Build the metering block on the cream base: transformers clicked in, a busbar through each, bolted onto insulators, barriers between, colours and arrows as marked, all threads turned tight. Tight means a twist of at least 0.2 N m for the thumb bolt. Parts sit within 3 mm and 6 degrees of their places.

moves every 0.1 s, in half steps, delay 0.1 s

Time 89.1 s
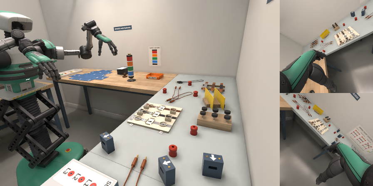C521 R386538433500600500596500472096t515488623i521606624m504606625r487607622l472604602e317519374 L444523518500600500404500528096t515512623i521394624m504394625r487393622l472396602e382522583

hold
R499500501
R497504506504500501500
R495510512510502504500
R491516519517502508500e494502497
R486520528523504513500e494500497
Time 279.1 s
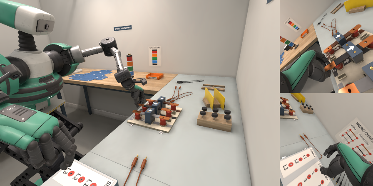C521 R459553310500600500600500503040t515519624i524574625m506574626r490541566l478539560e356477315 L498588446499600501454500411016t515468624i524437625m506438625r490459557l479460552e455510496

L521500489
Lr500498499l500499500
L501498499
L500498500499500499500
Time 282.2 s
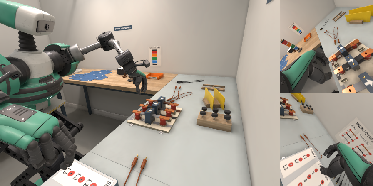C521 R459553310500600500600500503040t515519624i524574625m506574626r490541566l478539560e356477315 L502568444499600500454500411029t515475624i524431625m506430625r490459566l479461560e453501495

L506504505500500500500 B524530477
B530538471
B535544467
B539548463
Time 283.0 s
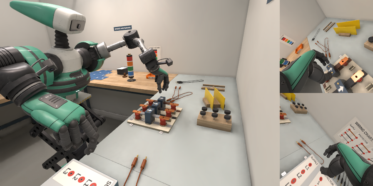C521 R469553321500600500599500486040t515519624i524574625m506574626r490541566l478539560e369477344 L534568446500600500439500421030t515475624i524431625m506430625r490459566l479461560e495501505

B539548463
B534543467
B529537472
B523529477
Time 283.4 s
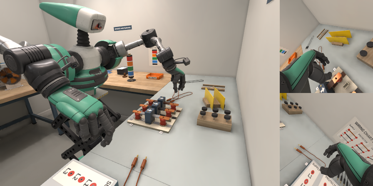C521 R477553328500600500597500475040t515519624i524574625m506574626r490541566l478539560e379477360 L555568445499600500431500428030t515475624i524431625m506430625r490459566l479461560e522501507

B517521483
B509512490
hold
hold
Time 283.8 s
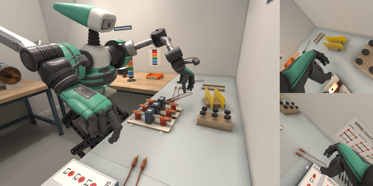C521 R481553330500600500595500470040t515519624i524574625m506574626r490541566l478539560e384477368 L564568443499600500427500431030t515475624i524431625m506430625r490459566l479461560e534501507

hold
hold
hold
L516506488500506500500t500502500i500498500m500499500
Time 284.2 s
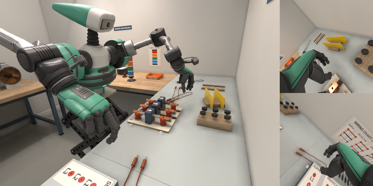C521 R480553330500600500595500470040t515519624i524574625m506574626r490541566l478539560e384477368 L563568442500600500427500431030t515475624i524431625m506430625r490459566l479461560e534501507

L530510470500514500500
L547516451500524500500t500501500i500499500
L560520439500530500500
L570526431499534499500e496524445
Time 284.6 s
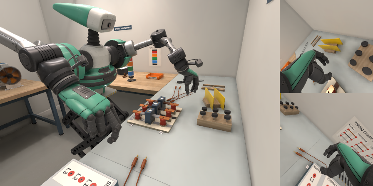C521 R480552330500600500595500470040t515519624i524574625m506574626r490541566l478539560e384477368 L569570437499600501421500438032t515477624i524430625m506430625r490459566l479461560e534503503

L574526427499534499500e490526445
L570524431499534499500e490532442
L562522437499530499500e487534445
L550516451497524497500
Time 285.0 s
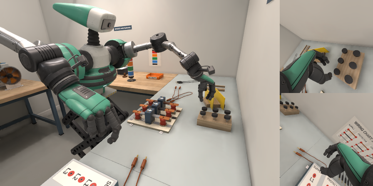C521 R480553330500600500595500470040t515519624i524574625m506574626r490541566l478539560e384477368 L584575423499600501409499458032t515477624i524430625m506429625r490459566l479461560e533509491

L534512466499518499500
L519504482499510499500
hold
hold
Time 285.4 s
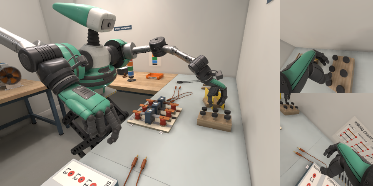C521 R480553330500600500595500470040t515519624i524574625m506574626r490541566l478539560e384477368 L591578416499600501405499470032t515477624i524430625m506429625r490459566l479461560e530514484

hold
L500516500
L501532499499500499500
L501540499
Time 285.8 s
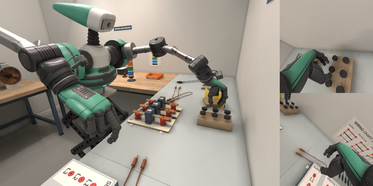C521 R480552330500600500595500470040t515519624i524574625m506574626r490541566l478539560e384477368 L591579415500600500405500470032t515477624i524430625m506429625r490459566l479461560e530514484

L500534500
L499520499
hold
hold
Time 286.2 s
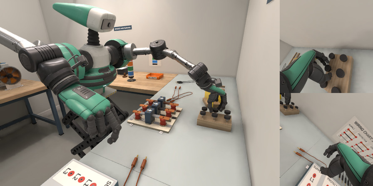C521 R480553330500600500595500470040t515519624i524574625m506574626r490541566l478539560e384477368 L591586415500600500405500470032t515477624i524430625m506429625r490459566l479461560e530518483

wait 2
Lt500498500i500502500m500503500
Lt500492500i500508500m500505500
Lt500490500i500507500m500505500
Lt500496500m500505500
Lt500502500i500501500m500505500
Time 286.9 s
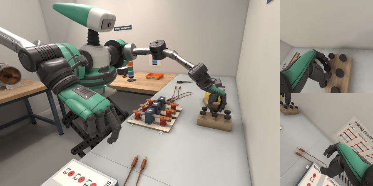C521 R480553330500600500595500470040t515519624i524574625m506574626r490541566l478539560e384477368 L591585415500600500405500470022t515471624i524435625m506434626r490459566l479461560e530518483

Lt500498499i500502499m500502499
Lt501489497i499505498m500503498r500500498l500499498
Lt501485496i499506498m500503498r500500497l501500497
L499496501t501487497l501500497
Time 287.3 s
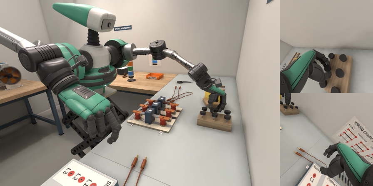C521 R480553330500600500595500470040t515519624i524574625m506574626r490541566l478539560e384477368 L591585415500600500405500470020t515471624i524437625m506436625r490459565l479461560e530518483

L499474501m500504498r500500497l501500497
L499448501m500505498r500500497
L497426500l500500498
L490422502i499507498r500500497l500500498e498454511
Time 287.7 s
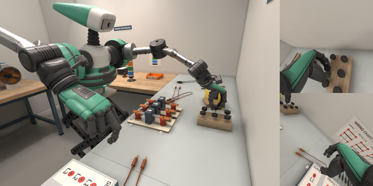C521 R480553330500600500595500470040t515519624i524574625m506574626r490541566l478539560e384477368 L591581415500600499405500470018t515469624i524437625m506435625r490459561l479461556e531516484

L472432504500502500500t501488496l500500498
L451448507501504499500r500499497l500499498
L415468507500508500500t502487496m500506498l500499498
L387486512501510501500t502485496i499508498m500507498
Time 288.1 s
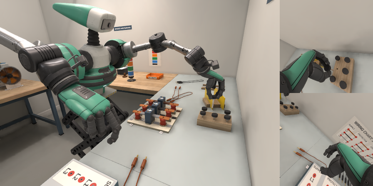C521 R480553330500600500595500470040t515519624i524574625m506574626r490541566l478539560e384477368 L586567416501600499404501472018t515469624i524437625m506435625r490459559l479461553e531507488

L372496514501510501500i499509498r499499498l500499499e502464540
L368498513501510501500m500507497l500499499e500468527
L368496513501510501500t502485495e495474517
L368498513500510503500e495480509
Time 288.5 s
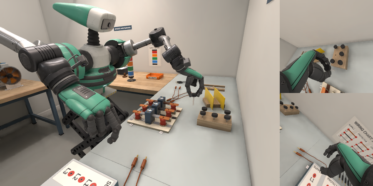C521 R480552330500600500595500470040t515519624i524574625m506574626r490541566l478539560e384477368 L562565418501600499402501478018t515469624i524437625m506436625r490458556l478459552e532500497

L368500513500510503500e491480498
L368498513501510501500
L368498513501510501500
L368500513501510501500e486486471
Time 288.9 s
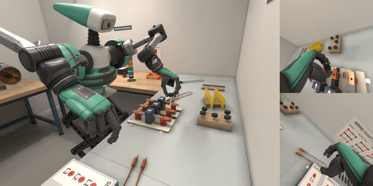C521 R480552330500600500595500470040t515519624i524574625m506574626r490541566l478539560e384477368 L535564421501600499401501485018t515469624i524437625m506436625r490458556l478459551e530495497

L366500512500512503500e482488463
L369500511501510501500e478488453
L389510510501508501500e479496452
L413522508501508501500e480504453
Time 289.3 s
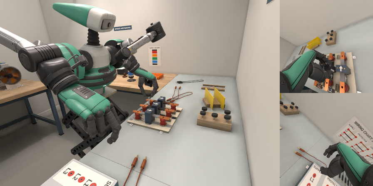C521 R480553330500600500595500470040t515519624i524574625m506574626r490541566l478539560e384477368 L509564424501600500400501493018t515469624i524437625m506436625r490458556l478459551e527493490

L446534503e490514464
L475540501500502503500e496520475
L493528499e499512489
L499512501
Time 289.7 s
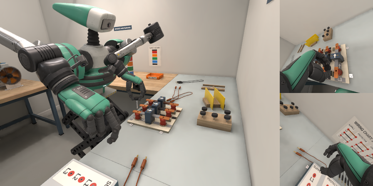C521 R480552330500600500595500470040t515519624i524574625m506574626r490541566l478539560e384477368 L496570425501600500400501496018t515469624i524437625m506436625r490458556l478459551e524495482

hold
hold
hold
hold
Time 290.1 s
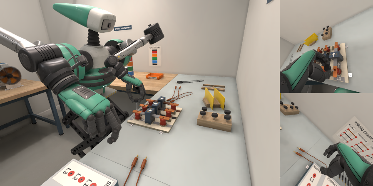C521 R480552330500600500595500470040t515519624i524574625m506574626r490541566l478539560e384477368 L496572425500600500400500496018t515469624i524437625m506436625r490458556l478459551e524495482

L499500499
hold
L499500499
hold
hold
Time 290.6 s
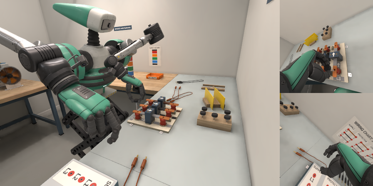C521 R480553330500600500595500470040t515519624i524574625m506574626r490541566l478539560e384477368 L496572424500600500400500496018t515469624i524437625m506436625r490458556l478459551e524495482

hold
L503504500497500497500
L504510498495500493500
L503514500
L500514500
hold
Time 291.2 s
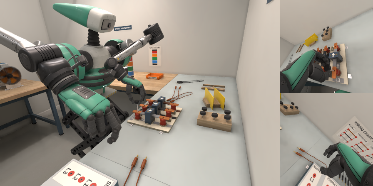C521 R480553330500600500595500470040t515519624i524574625m506574626r490541566l478539560e384477368 L496574424503600498400503496018t515469624i524437625m506436625r490458556l478459551e523496481

hold
hold
L499510499
L497524497
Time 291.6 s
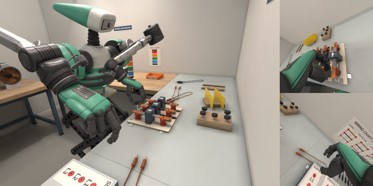C521 R480553330500600500595500470040t515519624i524574625m506574626r490541566l478539560e384477368 L497575424503600498400503496018t515469624i524437625m506436625r490458556l478459551e523496480

L499534499i498509497m500506498r500499500l500499500
L499536499
L500530500
L500522500500508500500
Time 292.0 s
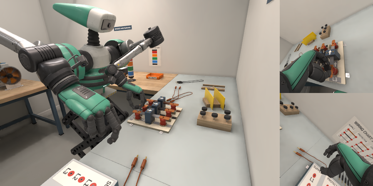C521 R480553330500600500595500470040t515519624i524574625m506574626r490541566l478539560e384477368 L496582424503600498400503496018t515469624i524437625m506436625r490457556l478458551e523499478

L501512501500548500500e512484529
L501504501501592501500e526468569
L502500504503618503500
L502500504503624503500e532476614
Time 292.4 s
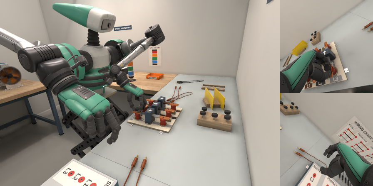C521 R480552330500600500595500470040t515519624i524574625m506574626r490541566l478539560e384477368 L496584424502600498407502537018t515469624i524437625m506436625r490457556l478458551e526497483

L501502501504626501500
L501502501506624500500e513478606
L500502503503618500500e497472578
L499504504501610501500
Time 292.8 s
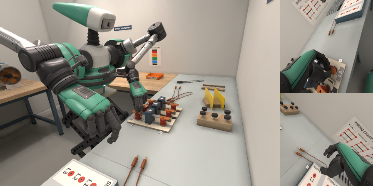C521 R480553330500600500595500470040t515519624i524574625m506574626r490541566l478539560e384477368 L496584424500600501468499595018t516469624i524437625m506436625r490457556l478458551e531493505

L500502503499580501500
L501500501499538501500
hold
hold
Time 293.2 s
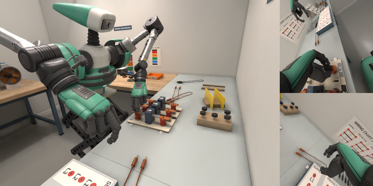C521 R480553330500600500595500470040t515519624i524574625m506574626r490541566l478539560e384477368 L497584424500600500514500599018t516469624i524437625m506436625r490457556l478458551e527484509

Lt501486496
Lt501493498i499505498m500503499
Lt500501500i500499500m500500501
Lm500499500
Lt500502500i500498500m500498500
Lt500502500i500498500m500498499
Lt500503500i500497500m500497500
Lt500504500i500495500m500495500r500501504l500501501
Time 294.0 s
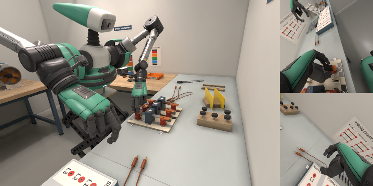C521 R480553330500600500595500470040t515519624i524574625m506574626r490541566l478539560e384477368 L497584424500600500513500599023t516472624i524434625m506433625r490457556l478458551e527484509

Lt500504500i500496500m500497500l501503503
Lr500502507l501503505
Ll501501505
L501486499r500501505l501500504
